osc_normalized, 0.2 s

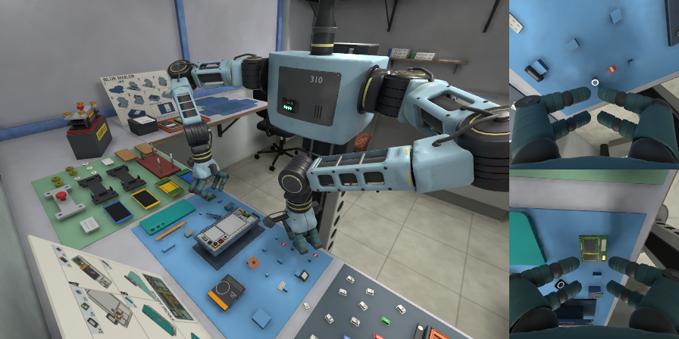R 348 -180 17, -1 21 -98, -100 -5 0, 32, tips 19 -24 109, 19 24 109, -19 24 109, -19 -24 109. L 325 157 22, -13 7 -99, -50 -86 1, 7, tips 19 12 109, 19 -12 109, -19 -12 109, -19 12 109. Base. Camera 725 354 506, -64 -57 -52, -67 74 0

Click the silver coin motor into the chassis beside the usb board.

[0.000, 0.000, 0.000, 0.000, 0.000, 0.000, 0.42, 0.000, 0.000, 0.000, 0.000, 0.000, 0.000, 0.000, 0.000, 0.000, 0.000, 0.000, 0.000, -0.002, -0.005, -0.046, 0.009, -0.016, 0.000, 0.88, 0.000, 0.000, 0.000, 0.000, 0.000, 0.000, 0.000, 0.000, 0.000, 0.000, 0.000, 0.000, 0.000, 0.000, 0.000]
